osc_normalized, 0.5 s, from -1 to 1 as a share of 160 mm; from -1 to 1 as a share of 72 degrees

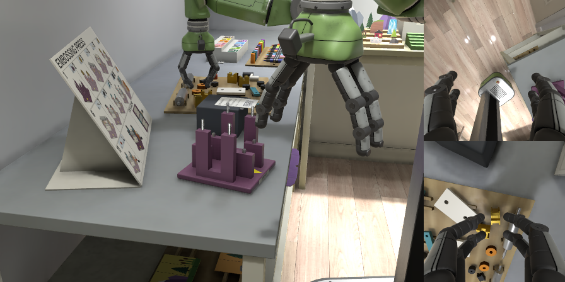R 521 -330 880, 0 0 -100, 99 12 0, 32, tips 18 -24 147, 18 24 147, -18 24 147, -18 -24 147. L 384 457 1019, 0 0 -100, 72 -70 0, 126, tips 18 74 147, 18 -74 147, -18 -74 147, -18 74 147. Base. Camera 548 1036 1229, -5 -93 -36, -100 5 0

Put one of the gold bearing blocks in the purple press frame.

[0.007, 0.016, -0.055, 0.000, 0.000, 0.000, 0.48, 0.000, 0.000, 0.000, 0.000, 0.000, 0.000, 0.000, 0.000, 0.000, 0.000, 0.000, 0.000, 0.000, 0.000, 0.000, 0.000, 0.000, 0.000, -1.00, 0.000, 0.000, 0.000, 0.000, 0.000, 0.000, 0.000, 0.000, 0.000, 0.000, 0.000, 0.000, 0.000, 0.000, 0.000]
